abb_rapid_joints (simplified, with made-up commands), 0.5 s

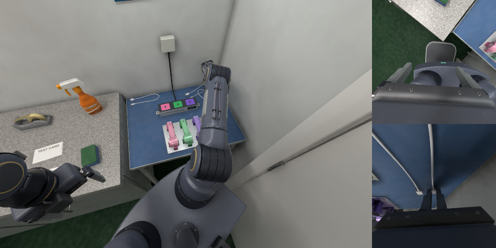R joints 49 64 -3 40 -31 94 -28, 317 -636 24, -60 14 -79, -24 -97 1, 11. L joints -35 -6 4 121 -16 78 45, 252 123 308, 0 0 -100, 2 -100 0, 110. Torso joints 537. Base. Head -45 58. Camera 21 -51 736, 38 -38 -85, -71 -71 0
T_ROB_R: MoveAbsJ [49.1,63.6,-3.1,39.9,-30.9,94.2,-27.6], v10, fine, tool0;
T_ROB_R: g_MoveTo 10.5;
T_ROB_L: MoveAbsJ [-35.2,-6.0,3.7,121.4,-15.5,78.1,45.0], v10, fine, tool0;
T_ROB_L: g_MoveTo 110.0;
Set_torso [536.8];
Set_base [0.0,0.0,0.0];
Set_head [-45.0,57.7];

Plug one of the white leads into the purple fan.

T_ROB_R: MoveAbsJ [39.8,47.2,-7.4,68.7,-32.7,78.3,10.1], v300, fine, tool0;
T_ROB_R: g_MoveTo 0.0;
T_ROB_L: MoveAbsJ [-35.3,-6.1,3.8,121.3,-15.5,78.2,45.0], v10, fine, tool0;
Set_base [0.1,0.0,0.0];
Set_head [-44.9,57.7];
